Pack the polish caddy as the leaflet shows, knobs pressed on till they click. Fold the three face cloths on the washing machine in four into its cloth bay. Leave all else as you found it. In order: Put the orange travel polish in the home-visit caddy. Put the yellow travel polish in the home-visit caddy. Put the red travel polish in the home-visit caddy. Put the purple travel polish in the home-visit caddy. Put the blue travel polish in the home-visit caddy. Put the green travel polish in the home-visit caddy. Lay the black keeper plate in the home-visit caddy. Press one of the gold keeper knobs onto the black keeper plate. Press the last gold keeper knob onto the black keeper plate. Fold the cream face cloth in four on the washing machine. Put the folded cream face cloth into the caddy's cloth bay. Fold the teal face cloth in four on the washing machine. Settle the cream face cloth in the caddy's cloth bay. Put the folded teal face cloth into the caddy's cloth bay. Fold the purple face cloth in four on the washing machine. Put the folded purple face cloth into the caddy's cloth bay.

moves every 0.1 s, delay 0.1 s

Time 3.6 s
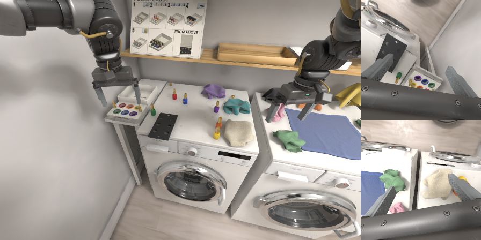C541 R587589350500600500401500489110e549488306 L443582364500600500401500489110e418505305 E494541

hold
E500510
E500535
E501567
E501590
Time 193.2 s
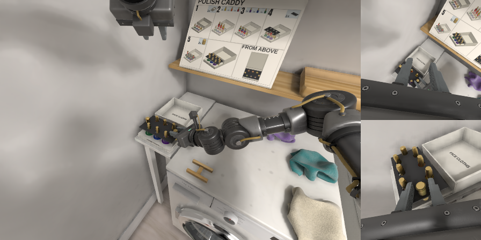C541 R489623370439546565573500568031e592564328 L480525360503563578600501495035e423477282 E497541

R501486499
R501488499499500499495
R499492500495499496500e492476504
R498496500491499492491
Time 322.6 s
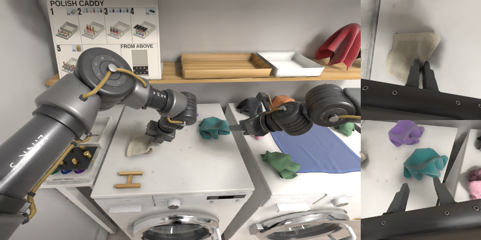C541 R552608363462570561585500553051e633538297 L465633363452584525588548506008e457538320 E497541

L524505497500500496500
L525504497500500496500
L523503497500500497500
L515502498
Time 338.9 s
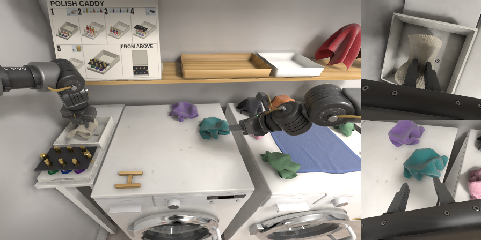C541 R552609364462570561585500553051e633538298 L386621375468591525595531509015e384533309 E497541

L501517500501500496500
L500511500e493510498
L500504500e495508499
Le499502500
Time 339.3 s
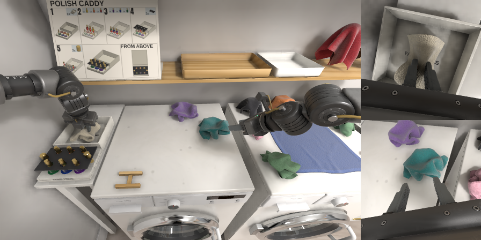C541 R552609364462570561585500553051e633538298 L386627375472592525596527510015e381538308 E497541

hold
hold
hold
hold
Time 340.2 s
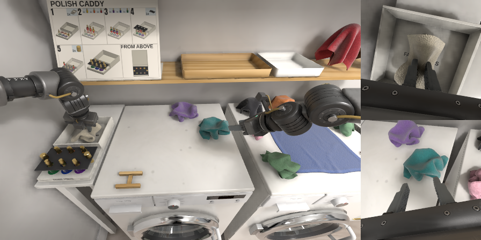C541 R552609364462570561585500553051e633538298 L386629376472592526596527510015e381539309 E497541

L500510505
L500510505e501513503
L500508504e500512502
L499506502e499510501
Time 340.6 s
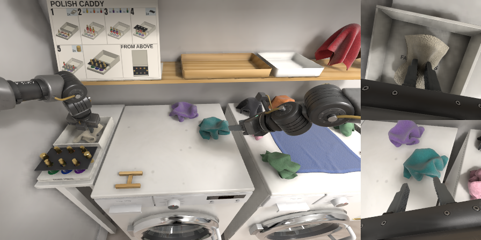C541 R552609364462570561585500553051e633538298 L386632378472592525596527510015e382542310 E497541

hold
hold
L500502501
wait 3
L500503501
L500504501
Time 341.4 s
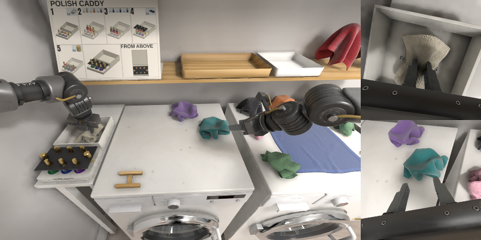C541 R552608364462570561585500553051e633538298 L386633378472592525596527510015e382544311 E497541

hold
L499504500
hold
hold
hold
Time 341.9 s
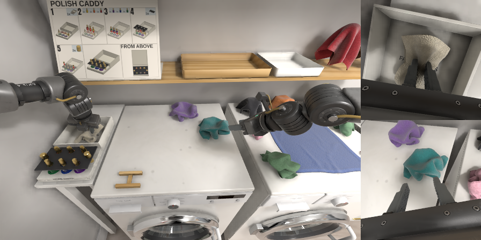C541 R552608364462570561585500553051e633538298 L386633378472592526596527510015e382544311 E497541

hold
L500503501500499499504
L500502501
L500502500499500500510
hold
L500501500500500500492
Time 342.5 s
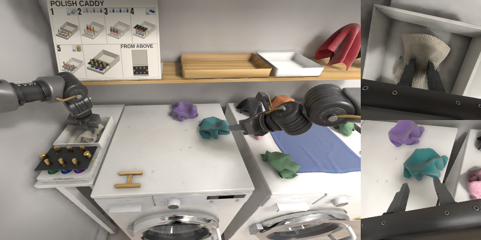C541 R552608364462570561585500553051e633538298 L386633378472593525596527510025e382544311 E497541

hold
hold
hold
hold
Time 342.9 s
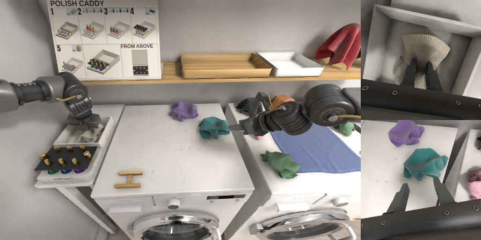C541 R552608364462570561585500553051e633538298 L386633378472592525596527510019e382544311 E497541

hold
L500501500500500500508
hold
hold
hold
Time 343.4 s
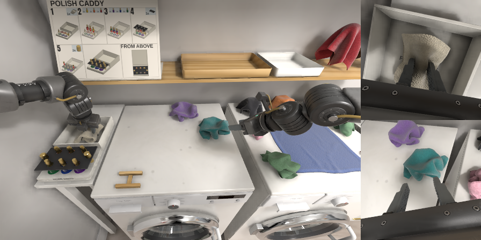C541 R552608364462570561585500553051e633538298 L386633378471592525596527510027e382544311 E497541

hold
L500501500
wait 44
L500501500500500499508
L500500500
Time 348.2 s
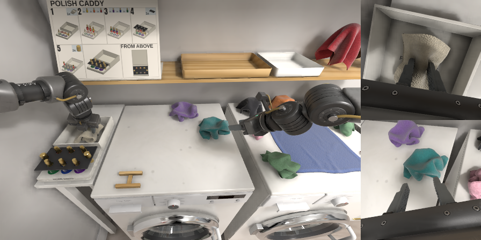C541 R552608364462570561585500553051e633538298 L386633378471592525596527510027e382544311 E497541

hold
hold
L500500500500500500509
hold
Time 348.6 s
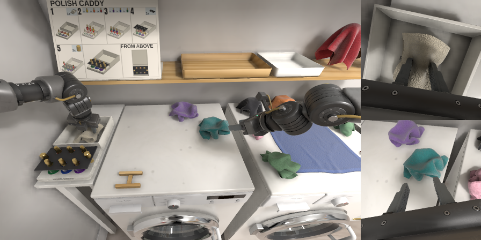C541 R552608364462570561585500553051e633538298 L386633378472593525596526510042e382544310 E497541

hold
hold
L500500500500500500509
L500499500
hold
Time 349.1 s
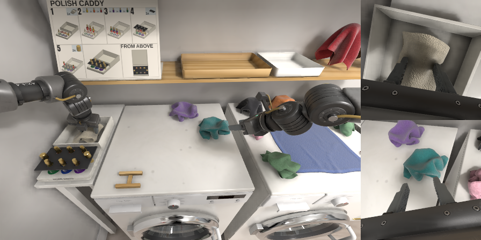C541 R552608364462570561585500553051e633538298 L386633378472593525596526510053e382544310 E497541

hold
L500500500500500500509
L500499500
hold
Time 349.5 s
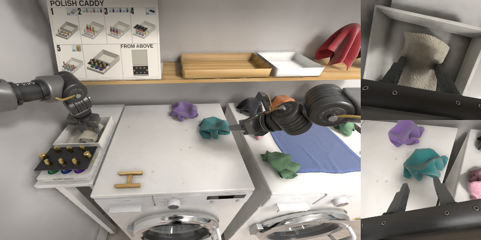C541 R552608364462570561585500553051e633538298 L386632378472593525596526510062e382544310 E497541

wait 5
L500491499500500502500
L500483499499500504500
L501477498499500505500
L502477498500500504500
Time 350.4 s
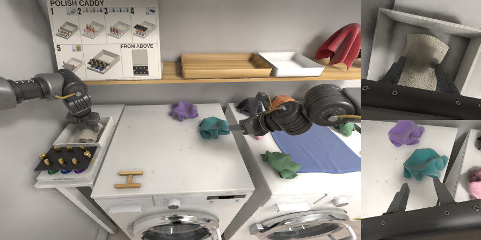C541 R552608364462570561585500553051e633538298 L386629378470592525595528510062e383542310 E497541

L503477497500500503500
L504477496501501502500
L507478495502501502500
L508478495503501502500
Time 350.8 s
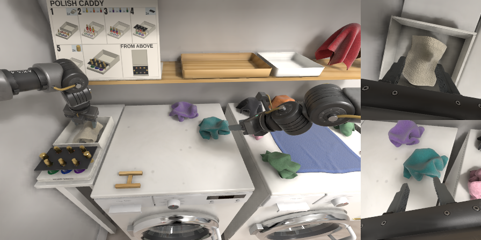C541 R552608364462570561585500553051e633538298 L387620377466591525594533510062e384536310 E497541

L510478494503501501500
L510478494504501501500e498481493
L507486495503501500500e500484495
Le501492498
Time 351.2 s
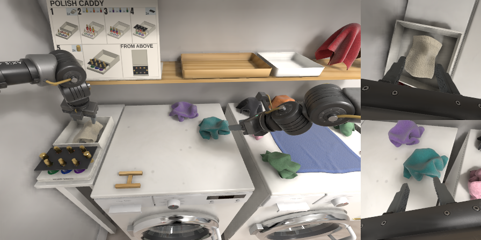C541 R552609364462570561585500553051e633538298 L391612375465589530594534510062e383531308 E497541

hold
hold
L500500500
L500501500500500500494
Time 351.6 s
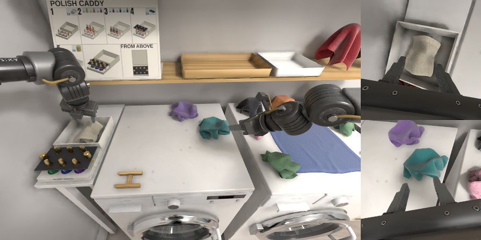C541 R552609364462570561585500553051e633538298 L392610374465588531594534510062e383528307 E497541

L499504501
L496510503499500499478
L493517505498499498500
L490522507497499498478
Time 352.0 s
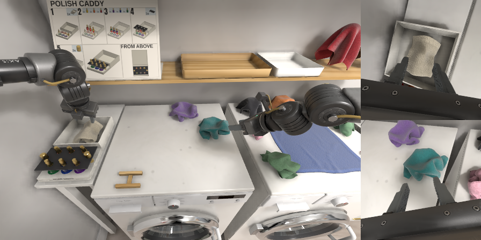C541 R552609364462570561585500553051e633538298 L391612375465589531594534509044e383530308 E497541

L490525507497499498500
L490525507498499498482
L490523507498499498500
L491519506498499498492
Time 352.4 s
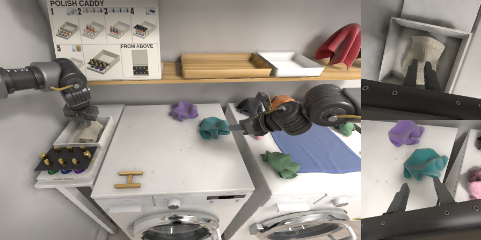C541 R552609364462570561585500553051e633538298 L387621377467591527595531510008e384536310 E497541

L495513504
L497508502
hold
hold
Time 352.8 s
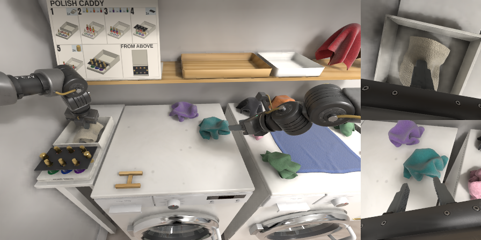C541 R552609364462570561585500553051e633538298 L385627379469592525595530510000e384540311 E497541

hold
L500502500
L500505500
L500507500
L500506500
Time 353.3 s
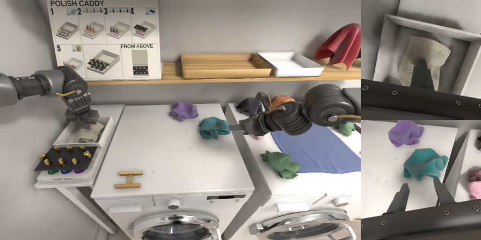C541 R552609364462570561585500553051e633538298 L385628379469592525595530510000e384541311 E497541

L500506500
L500506500
L500507500
L500506500
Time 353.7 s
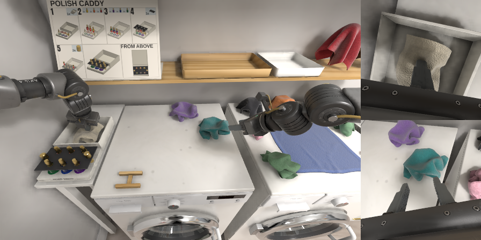C541 R552609364462570561585500553051e633538298 L385631379469592525595530510000e384543312 E497541

hold
hold
L500502499
hold
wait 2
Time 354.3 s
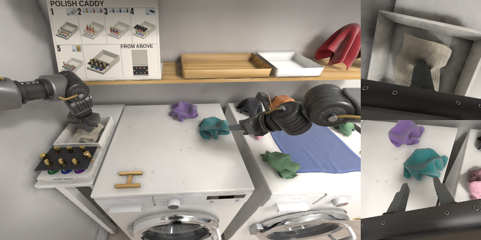C541 R552609364462570561585500553051e633538298 L385632379469592525595530510000e384543312 E497541

L500503500
hold
L499504500
L499504500
hold
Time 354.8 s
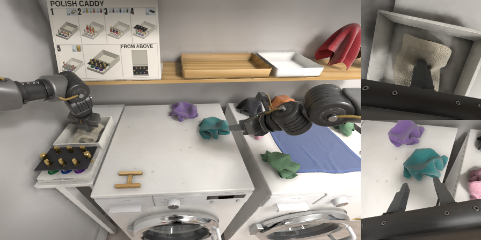C541 R552609364462570561585500553051e633538298 L385633380469592525595530510000e384544312 E497541

hold
L499506499
L499507499
L499507500
hold
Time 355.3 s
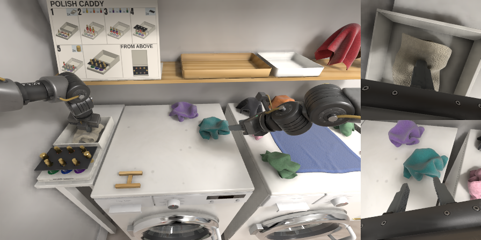C541 R552609364462570561585500553051e633538298 L385633380469592525595530510000e384544312 E497541

hold
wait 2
L499496499499500499500
L500488499499500498540
L501484500500500498540
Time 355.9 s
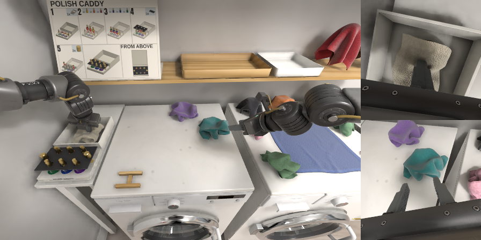C541 R552609364462570561585500553051e633538298 L385632380469592525595529510000e384544312 E497541

L502484500500500499540
L504486499500500499540
L506490499500500500527
L508493499
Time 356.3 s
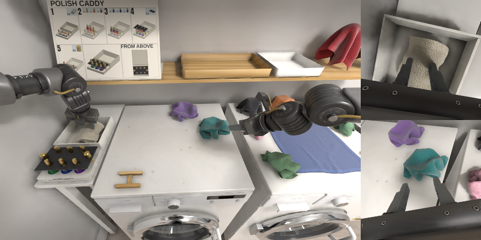C541 R552608364462570561585500553051e633538298 L386626379471592525596527510042e383540311 E497541

L509494498
L512495497
L513496497
L509498498
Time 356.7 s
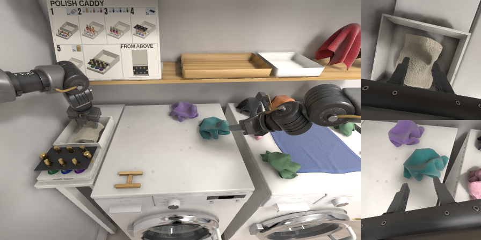C541 R552608364462570561585500553051e633538298 L390624378471592525596528510047e385539311 E497541

hold
hold
hold
hold
